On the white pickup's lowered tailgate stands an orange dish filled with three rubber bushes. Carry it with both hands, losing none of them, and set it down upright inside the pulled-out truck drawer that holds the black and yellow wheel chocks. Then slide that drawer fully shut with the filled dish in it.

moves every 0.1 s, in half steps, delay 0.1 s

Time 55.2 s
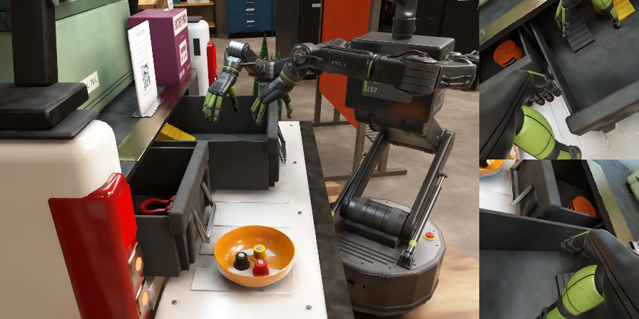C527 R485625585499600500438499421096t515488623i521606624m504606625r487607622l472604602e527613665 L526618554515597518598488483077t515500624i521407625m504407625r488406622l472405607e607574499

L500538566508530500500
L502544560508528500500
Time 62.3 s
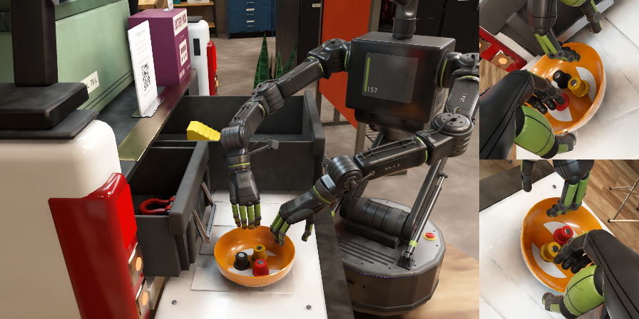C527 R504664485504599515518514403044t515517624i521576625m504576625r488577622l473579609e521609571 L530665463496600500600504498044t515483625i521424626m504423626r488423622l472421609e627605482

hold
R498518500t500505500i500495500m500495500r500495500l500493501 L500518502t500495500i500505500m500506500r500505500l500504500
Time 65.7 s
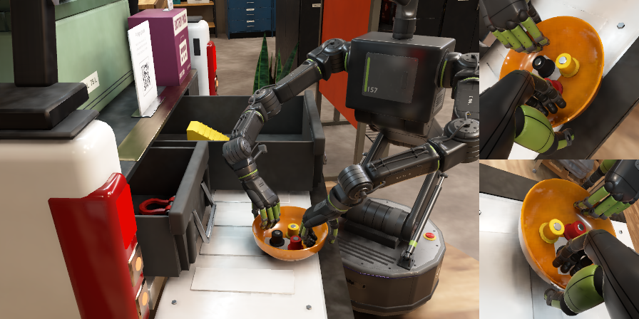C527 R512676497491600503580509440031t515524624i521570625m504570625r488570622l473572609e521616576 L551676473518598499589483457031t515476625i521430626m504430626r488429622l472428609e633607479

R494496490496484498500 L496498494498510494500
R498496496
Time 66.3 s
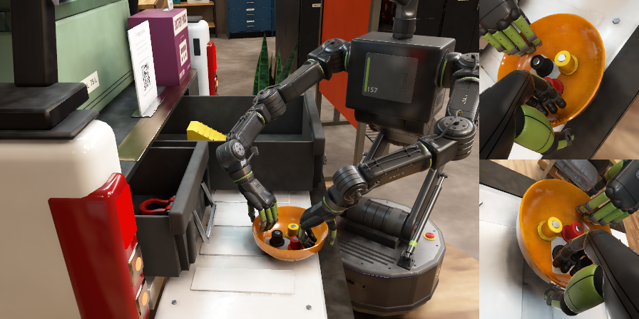C527 R511676496492600500584507446031t515524624i521570625m504570625r488570622l473572609e523614572 L551676472521598498586480453031t515476625i521430626m504430626r488429622l472428609e630607481

R502508504 L500508504
R500506504t500505500i500496500m500495500r500494500l500495500 Lt500495500i500506500m500506500r500505500l500506500
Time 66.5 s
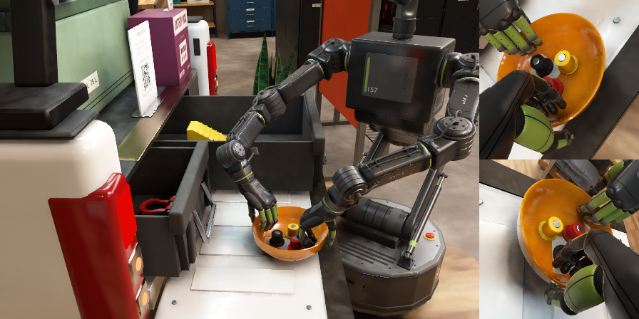C527 R511677496492600501584507446025t515527624i521567625m504566625r488567622l473569609e523615572 L550677472521598498586480453022t515472625i521435626m504434626r488433622l472431609e629608482

Rt500504500i500496500m500495500r500494500l500495500 Lt500495500i500506500m500506500r500505500l500506500
Rt500504500i500496500m500495500r500494500l500495500 Lt500496500i500506500m500506500r500505500l500506500
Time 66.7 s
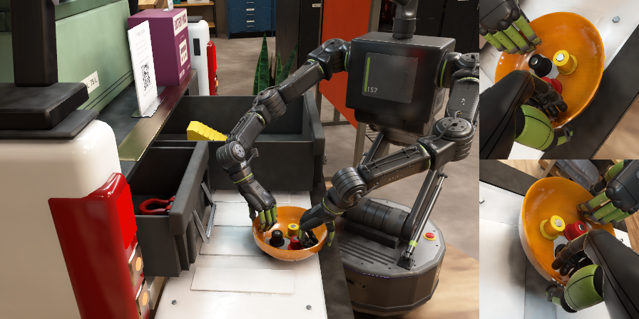C527 R511678496492600500584507446020t515529624i521565625m504563625r488563622l472566609e523615572 L550677472521598498586480453017t515469625i521438626m504437626r488435622l472435609e629608482

Rt500504500i500496500m500495500r500494500l500495500 Lt500495500i500506500m500506500r500505500l500506500
Rt500504500i500496500m500495500r500494500l500495500 Lt500495500i500507500m500506500r500505500l500506500
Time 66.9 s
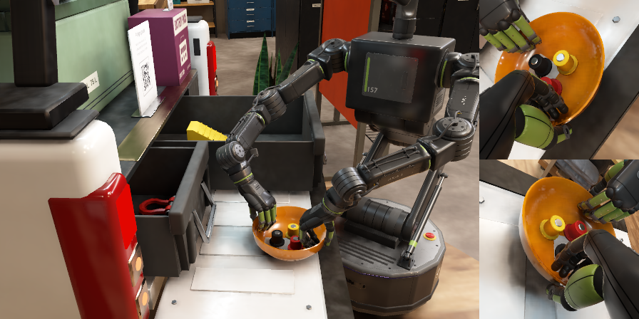C527 R511677496492600500584507446015t515532624i521563625m504560625r488560622l472563609e523615572 L551677472521598498586480453011t515467625i521442626m504442626r488439622l472439610e629608482

Rt500504500i500496500m500495500r500494500l500495500 Lt500499500i500507500m500506500r500505500l500506500
Rt500505500i500496500m500495500r500494500l500495500 Lt500497499i500504499m500501499r500507500l500502499
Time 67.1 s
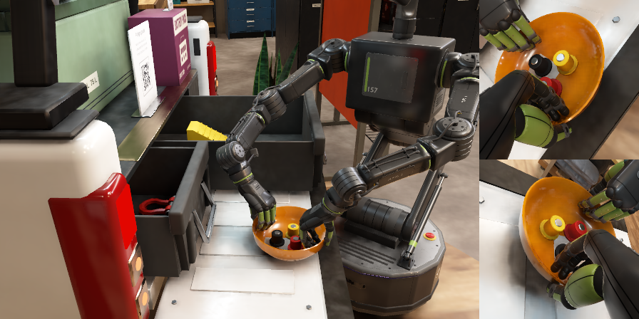C527 R511677496492600500584507446010t515534625i521560625m504557625r488556622l472559609e523615572 L550677473521598498586481453007t515467625i521446626m504444626r488441622l472441610e629608482

Rt500499500i500496500m500495500r500499499l500495500 Lt501483494i499507496m501504497r500508500l500503499
Rt500499500i500496500m500500499l500495500 Lt503469487i499512493m501507495r500505498l500503499
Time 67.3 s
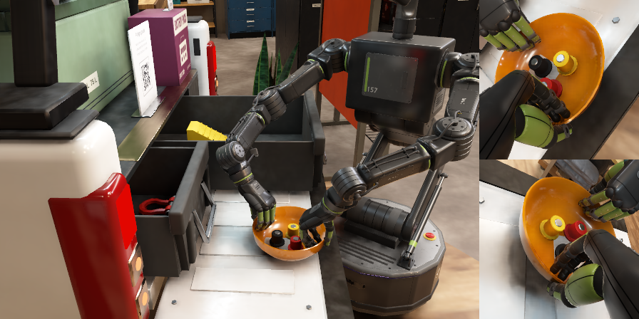C527 R511677496492600500584507446008t515533625i521558625m504555626r487555623l472557609e523615572 L550677473521598498586481453005t515467625i521449624m504446625r487443623l472442609e629608482

Ri500495500m500501499r500500499l500501500 Lt505461480i499515491m501509495r501508497l500502500
R502498502500500500500i500495500 Li499513493m500506497r501509496l501502499
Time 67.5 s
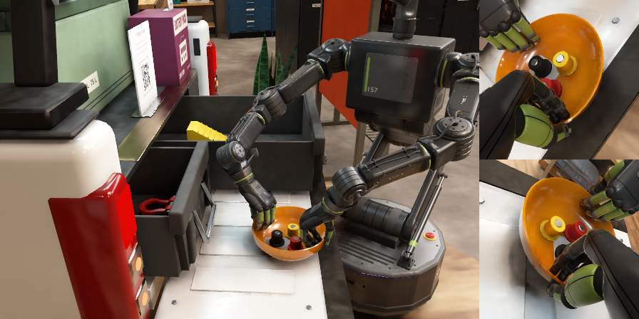C527 R511677496492600500584507446008t514532625i521555625m504555625r487555621l472556609e523615572 L550677473520598497586481452001t515465624i520451623m505448623r487442623l472443609e629608481

Ri500495500 Lt505463481r501508496l501503499
Rt502515496i500496498m500497499r500499500l500499500 Lm500507497r501509496
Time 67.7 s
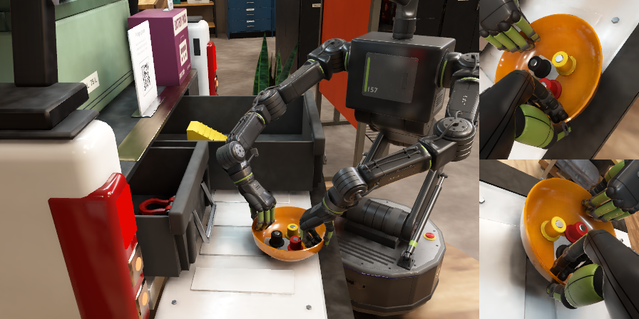C527 R511677496492600500584507446007t514532625i521552626m504556625r487555622l472558609e523615572 L550677473520598497586482452001t515465624i517451623m504447623r487443622l473443609e630608481

Rt503527490i499491495m500494498r501497499 L502500500r501508497l500502500
R502496500t505536483i499486492m500492496r501496498 L502498500500498498500r501507497
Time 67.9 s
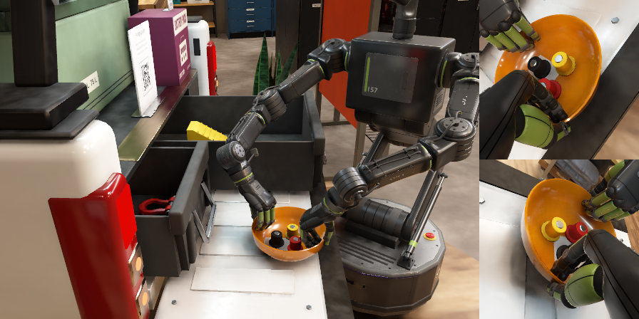C527 R511677496492600500584507446003t515535625i521552625m504554624r487555622l472557609e523615572 L551677472520598498586482452001t515465624i517451623m504447623r487443622l473443609e630608481

R502490500t505536481i499483491m501492496r501495498l501498499 L502492500
R504482502 L500482500
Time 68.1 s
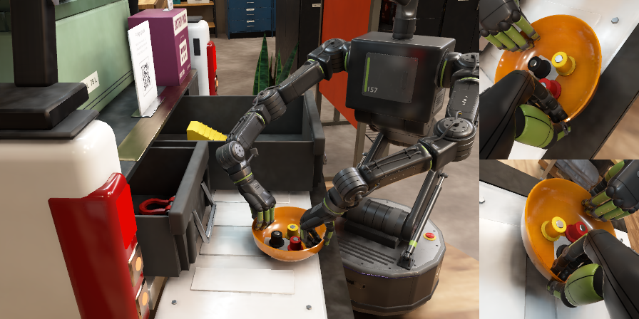C527 R511677496493600500584506446002t516536624i522552625m504553624r488555621l473556609e523615572 L551677472520598498586482452001t515465624i517451623m504447624r487443622l473443609e630608481

R504464504 L500466502498500498500e500478494
R506448504500504502500t503535482r500494498 L500450502e502468490
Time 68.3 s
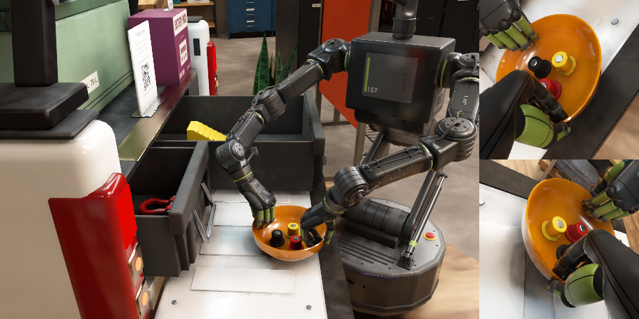C527 R511674497493600500584506446001t516537624i518551624m505553624r488555622l473555608e521614574 L551674472520598498585482451001t514465624i517451623m504447624r487443622l472443609e631606480

R508432506500506502500 L500432502500502498500t505464482m500508496l499503499e500462490
R510420508500508500500 L500418502500506498500e500460492
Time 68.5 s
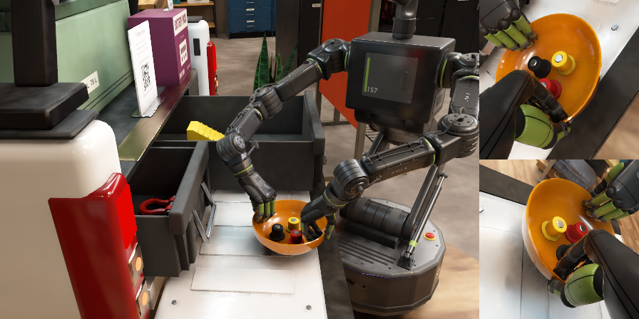C527 R511668497492600500583507445000t515537624i518551624m505553624r487555622l473555608e519613577 L551668472520598498585482450001t514465624i517451623m504447624r487443622l472443609e631602479

R512406510500510500500e471464529 L500406502498508498500e498452492
R514398512500512500500i502485493r501493497 L500398502498508498500e496446494
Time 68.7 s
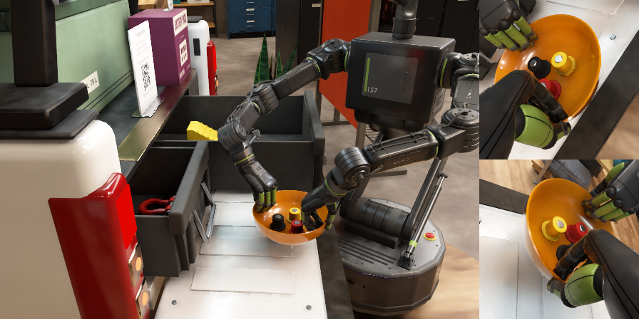C527 R512658498492600500581506442000t515536624i518551624m505553623r487555622l473555608e516609580 L551658472520598497583482447001t514465624i517451623m504447624r487443622l471443609e632598477

R514394512502512500500 L500392502498508498500e494448498
R512394510502512500500 L500392500500508498500e486444502
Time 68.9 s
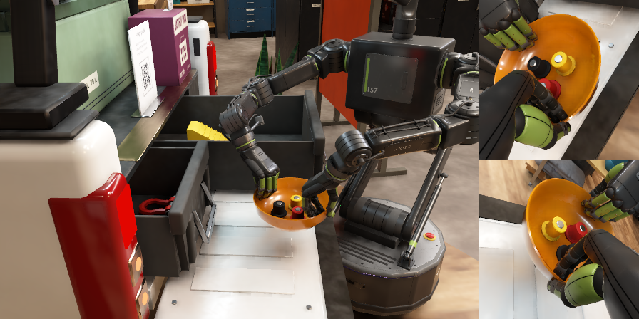C527 R514647500492600500579506439000t515536624i517550623m505553623r487555622l473555608e513605583 L551647472520598496581482444001t514465624i517451623m504447624r487443622l471443609e632592477

R510394508500510500500 L498394500500508498500
R508396508500510500500 L498394500498506498500
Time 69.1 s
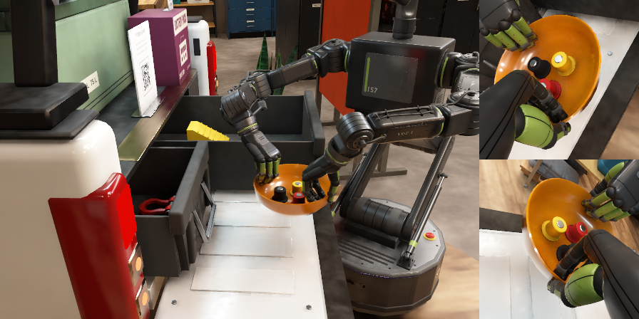C527 R514636500493600500577506436000t515536624i517550624m505553623r487555622l473555608e511601585 L551636471520598496579482441001t514465624i517451623m504447624r487443622l471443609e631586477

R506402506502508502500 L496400502498504498500r500505498l500504499
R504412508502506502500 L496412506498504498500
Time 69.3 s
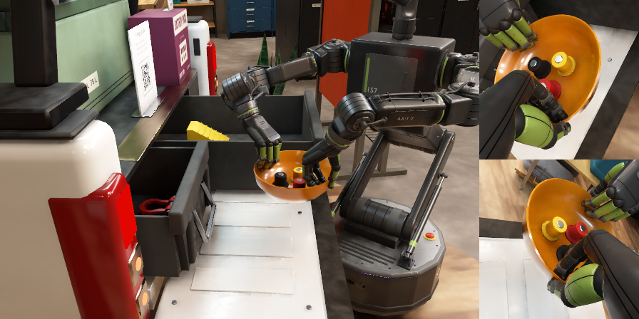C527 R515626501492600501575506434000t515536624i517550624m505553623r487555622l473555608e510596585 L551626471519598495577482439001t514465624i517451623m504447624r487443622l471443609e629581478

R502430512502504500500t503535482l499500500 L498430512
R500448516502504500500 L496446518
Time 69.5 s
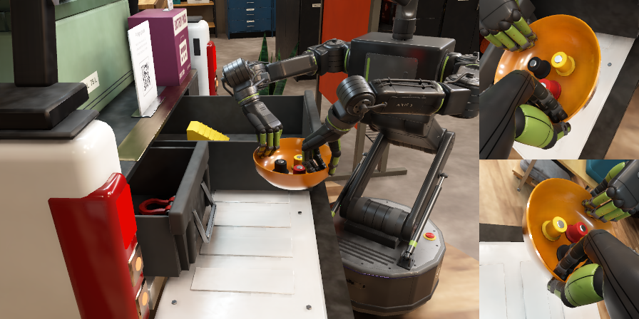C527 R515619503493600501574506433000t515536624i517550624m505553623r487555622l473555608e510593585 L550618472519598495576482438001t514465624i517451623m504447624r487443622l471443609e628578479

R502470512 L498468514
hold
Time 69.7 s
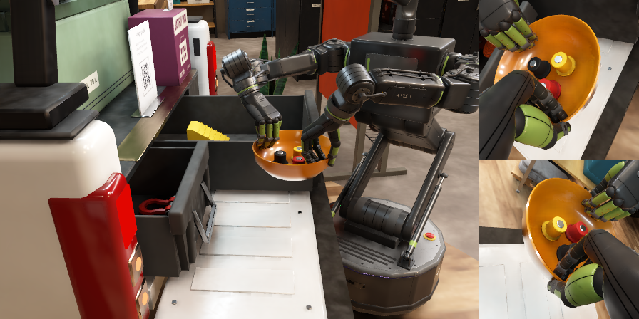C527 R515615504493600501574506433000t515536624i517550624m505553623r487555622l472555608e509592586 L550615474519598494576481438001t514465624i517451623m504447624r487443622l471443609e628576480

hold
hold
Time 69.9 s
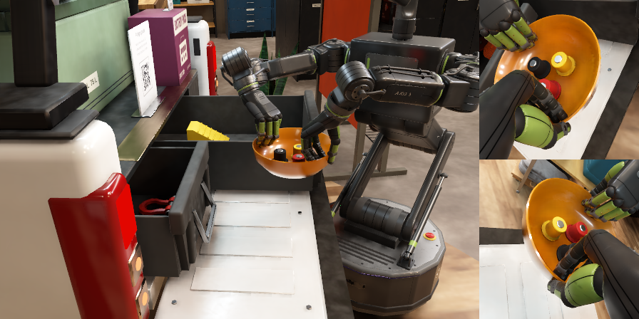C527 R515615504493600501574506433000t515536624i517550624m505553623r487555622l472555608e509592586 L550615473520598495576481438001t514465624i517451623m504447624r487443622l471443609e628576480

R500488518t502535482r502492496l501499500 L499488520t505464482i502513494m501509495
R497480538 L495480542
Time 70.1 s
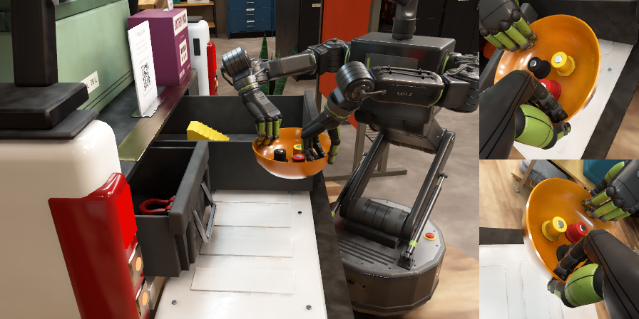C527 R515615505493600501574506433000t515536624i517550624m505553623r487555622l473555609e509592587 L550614475520598495576481438001t514465624i519451623m504447624r487443622l471443609e628576479

R493480556e485494550 L492480562i501511495e502482502
R492488570500500500500 L490486576i498508497
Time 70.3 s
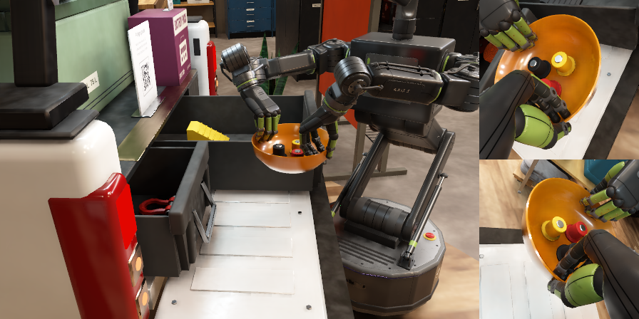C527 R514613511493600501574506433000t515536624i517550623m505553623r488554621l473555609e507591592 L549612481520598494576481438001t515465624i523451623m504448623r487444622l472444609e629574479

R490492586500498500500r501493497l500499500 L490492592500496500500
R489496596 L489496602500494500500
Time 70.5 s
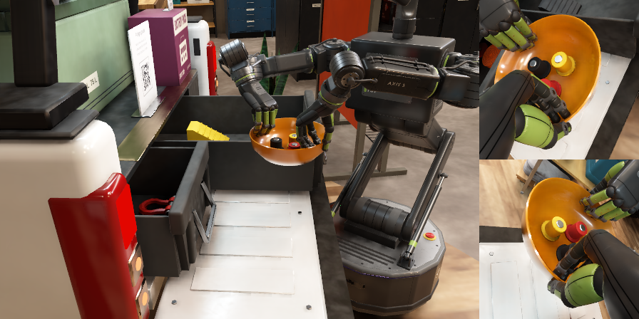C527 R512612521493600500574506434000t515536624i517550623m505553623r488554621l473555609e505592601 L548612490519598495577482438001t515465624i522450624m504448623r487444622l472444609e629574479

R487496600502498500500 L487496608i498509496
R487496602502496500500 L487496610498494498500
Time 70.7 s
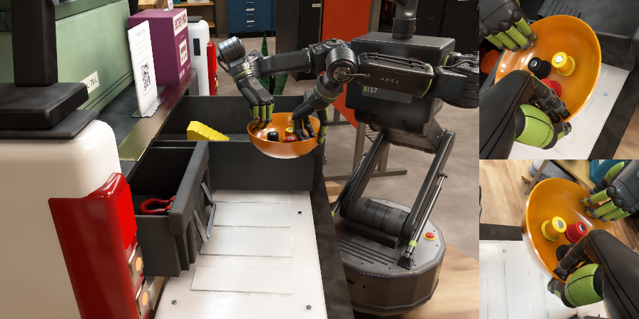C527 R511612532493600500575506434000t515536624i517550623m505553623r488554621l473555609e504593611 L547612502519598495577482439001t515465624i521450624m504448623r487444622l472444609e628574480

R489496600 L487496610i499510495l500504499e475484521
R489496600502498500500 L487496608500494500500e469478525
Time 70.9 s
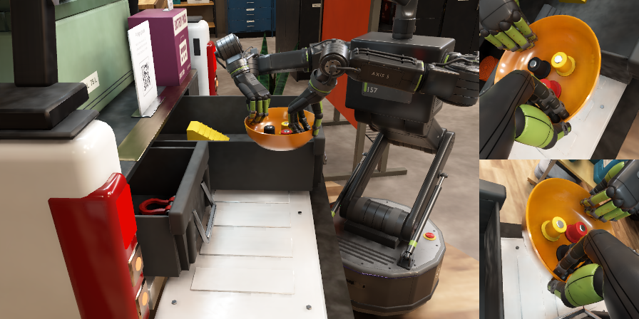C527 R509612543492600500576506435000t515536624i517550623m505553623r488554621l473555609e504593621 L546612513520598495578481440001t514465624i520451624m504448623r487444622l472444609e626572481

R489496600502496500500 L487496608500494500500
R489496600 L487496610
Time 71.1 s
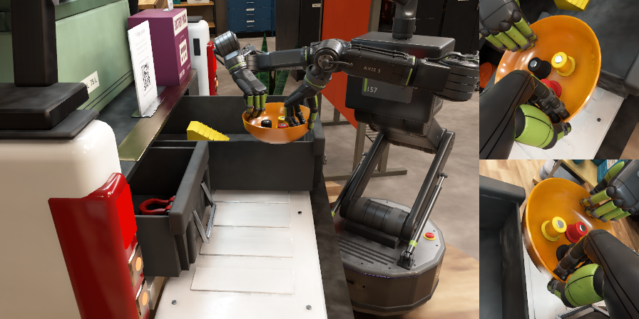C527 R507612554492600500577506436000t515536624i517550623m505553623r488554621l473555609e506592632 L544612525520598496579481441001t514465624i521451623m504448623r487444622l472444609e623570484

R489496600502498500500 L487496610498494498500
R489496600502496500500 L487496610
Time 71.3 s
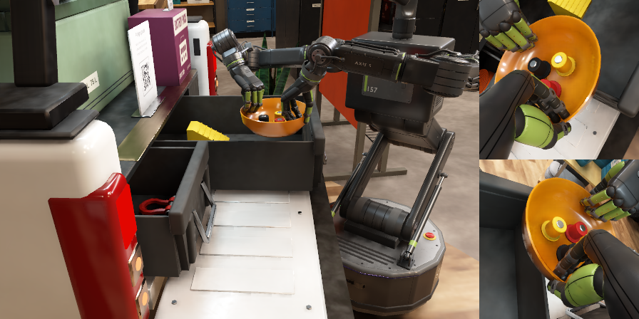C527 R506612565492600500577506437000t514536624i517550623m505553623r488554621l473554609e509591642 L543612536520598496580481442001t514465624i521451623m504448623r487444622l472444609e618569488

R489496600 L487496610500494500500e453476553
R489496600500498500500t501535482m499495498l499499500 L487496610e455474557
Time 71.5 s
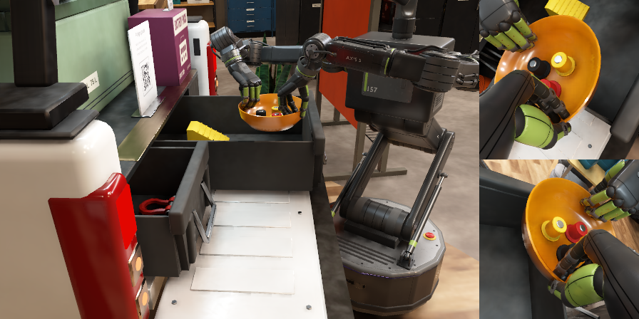C527 R504612576492600501578506438000t514536624i517550623m505552623r488554621l473554609e513588651 L542612548520598496580481443001t514465624i521451623m504448623r487444622l472444609e614567493

R489500600500498500500 L487500610500494500500
R489510596502496500500 L487508604
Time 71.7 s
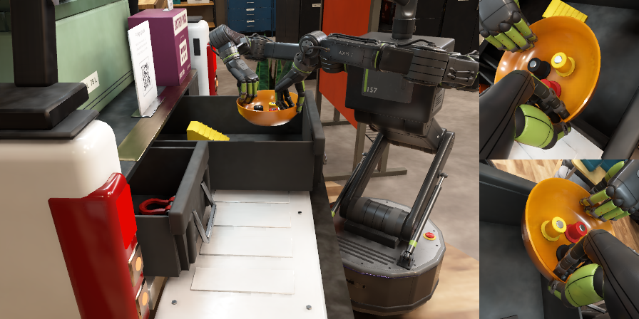C527 R503613587492600500579506439001t513535624i517550623m504553623r488554621l472554609e518584660 L541612560520598496581481445001t514465624i521451623m504448623r487444622l472444609e609565499

R492538578t502536482m500496499r500494497l501498499 L488538584498496500500
R495568554 L492570560
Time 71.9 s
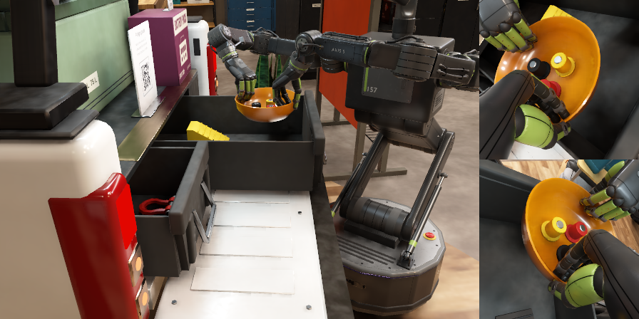C527 R501616596493600500580506440001t513535624i517550623m504552623r488554621l472554609e523580667 L540616569520598496582481445001t514465624i521451623m504448623r487444622l472444609e605565504

R501590528e523492525 L495592532r501503499l501504499
R502600508e508500508 L496600510e480566509
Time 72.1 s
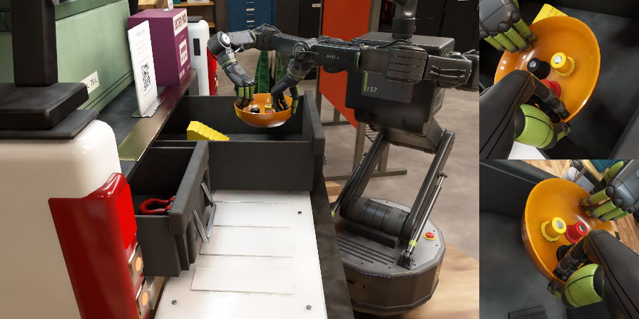C527 R501626600493600500580506440001t513535624i517549623m504552623r487554621l472554609e526579670 L540626573520598496582481445001t514465624i521451623m504448623r487444622l472444609e603570506

R504604498e498502498 L498604502e486602498
R506606498e496500496 L498606500e490618504
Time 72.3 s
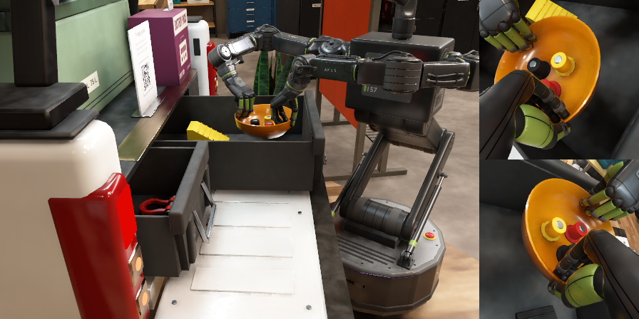C527 R501638600493600501580506440001t513535624i517550623m504552623r487554621l473554609e526579669 L540638573520598496582481445001t514465624i521451623m504448623r487444622l472444609e602580505

R504602498500500502500e488510488 L498604500e496618512
R506598500 L498600500498496498500e504616518
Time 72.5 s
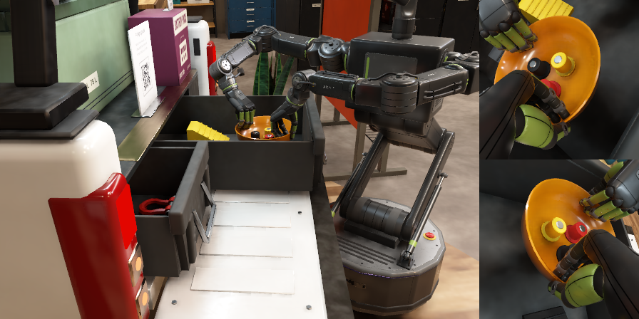C527 R501649600493600501580506440001t513535624i517550623m504552623r487554621l473554608e525580668 L539649573520598497582481445001t514465624i521451623m504448623r487444622l472444610e602593505

R504586498 L500588500e505592522
R506574500 L500574500e507572522
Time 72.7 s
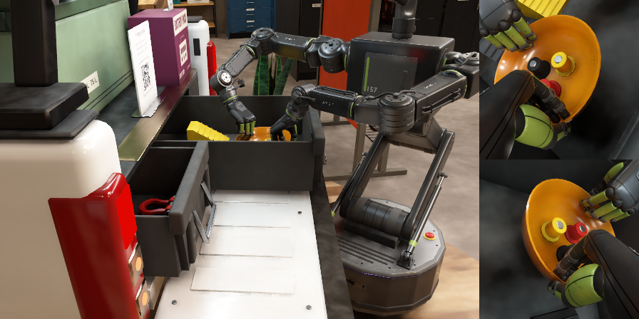C527 R501659600493600501580506440001t513535624i517550623m504552624r487554621l473554609e523582666 L539659573520598497582481446001t514465624i521451623m504448623r487444622l472444610e603604506

R506558498 L498558500e507554520
R504544500 L498544500i499509496m501509495l501505498e505542520
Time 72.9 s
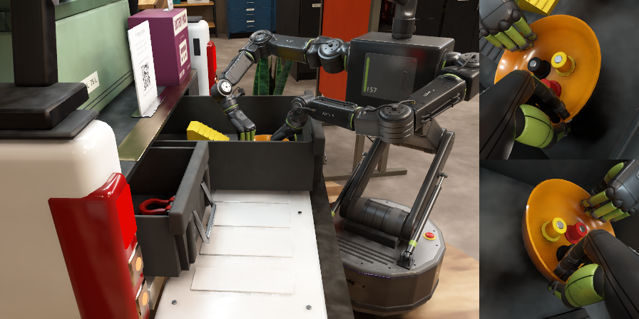C527 R501666600493600501580506440001t513535624i517550623m504552624r487554621l473554608e521584665 L539665573520598497582481446001t514465624i521451623m504448623r488444622l472444610e604610508

R504528498 L498530500e503534520
R504516498 L500518500e502524516
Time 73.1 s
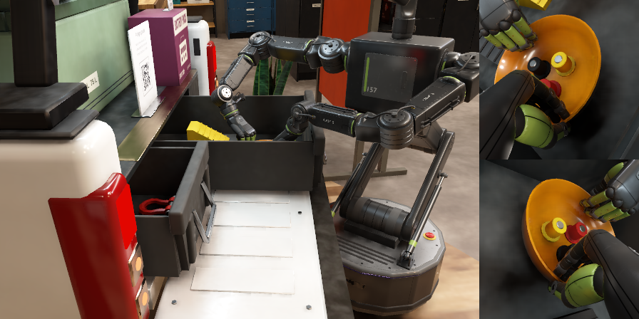C527 R501670600493600500580506440001t513535624i517550623m504552624r487554621l473554608e521585664 L539669573520598497582481446001t514465624i520451623m505448623r488444622l472444609e605614509

R504506498 Le498512512
hold
